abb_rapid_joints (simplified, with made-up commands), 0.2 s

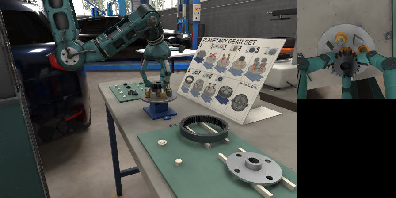R joints 20 -3 122 33 -94 134, 385 -50 115, 0 0 -100, -81 -59 0, 46, tips 0 -31 152, 26 15 152, -28 16 151. Torso joints 843. Base. Camera -18 -715 318, 45 83 -32, 87 -49 -5
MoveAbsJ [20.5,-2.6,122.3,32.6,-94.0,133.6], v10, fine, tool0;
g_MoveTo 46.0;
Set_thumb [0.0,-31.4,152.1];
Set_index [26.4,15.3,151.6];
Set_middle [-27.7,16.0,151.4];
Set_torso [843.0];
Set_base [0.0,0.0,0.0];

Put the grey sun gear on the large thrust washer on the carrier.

MoveAbsJ [20.5,-2.8,122.2,32.6,-93.7,133.3], v10, fine, tool0;
g_MoveTo 31.0;
Set_thumb [0.0,-4.6,139.8];
Set_index [-2.6,-2.7,135.5];
Set_middle [1.3,-6.0,134.4];
Set_base [-0.1,0.0,0.0];
